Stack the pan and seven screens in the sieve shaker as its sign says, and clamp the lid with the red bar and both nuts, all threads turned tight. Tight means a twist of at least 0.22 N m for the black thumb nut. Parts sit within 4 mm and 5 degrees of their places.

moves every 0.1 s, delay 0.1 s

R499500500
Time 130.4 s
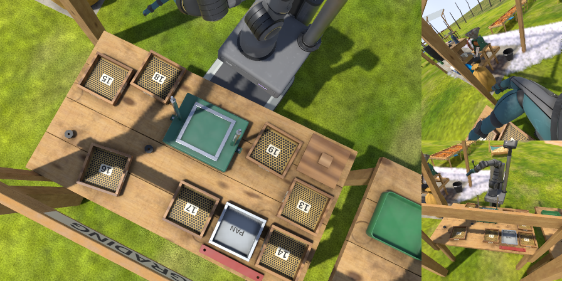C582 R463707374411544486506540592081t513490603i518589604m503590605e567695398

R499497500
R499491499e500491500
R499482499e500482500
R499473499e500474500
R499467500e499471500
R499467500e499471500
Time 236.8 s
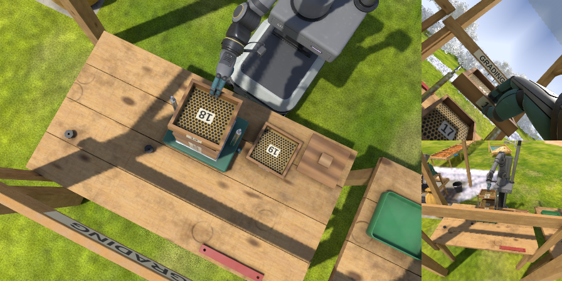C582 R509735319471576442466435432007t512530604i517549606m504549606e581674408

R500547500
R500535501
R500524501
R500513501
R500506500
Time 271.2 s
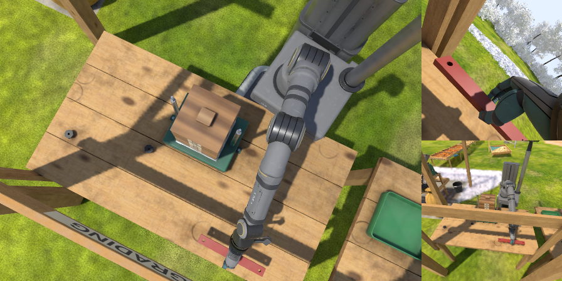C582 R523795195497600493456492411025t513520605i517558605m503558605e553710288

R496438544
R495439544
R495439544
R495439543
R495439543
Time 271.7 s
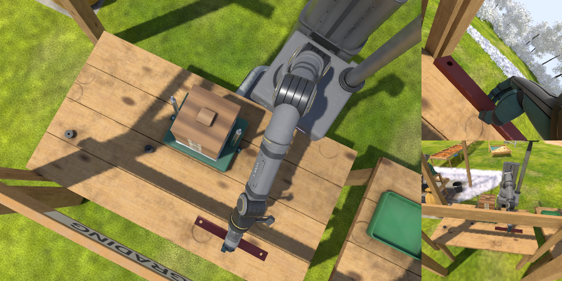C582 R521770213497600493455492411025t513520605i517557605m503558605e553688306

R495438543
R495438543
R494439543
R493441543
R491445544
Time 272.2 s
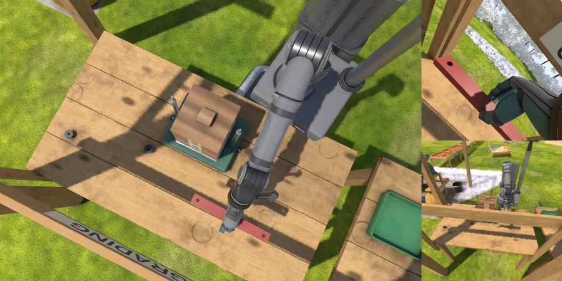C582 R519744232496600493455492411025t513520605i517557605m503558605e562675330

R489450546
R486458550
R484466554t500515496i500491498m501496499
R482474559
R482482563
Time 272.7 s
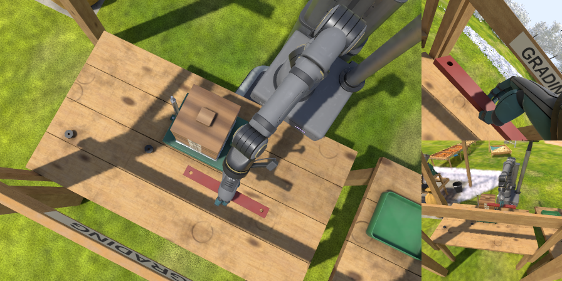C582 R514727250496600494455493411025t513520605i517557605m503558605e576672336

R482487567e529502505
R482490569
R482492570
R483493569
R484496565
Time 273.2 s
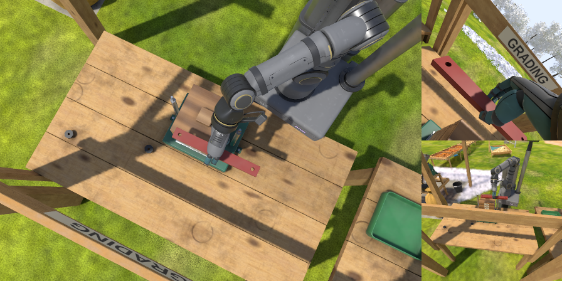C582 R507722280497600494455493411025t512520604i517557605m504558605e589673339

R486501557
R488505546
R490508534
R493509523
R496509513
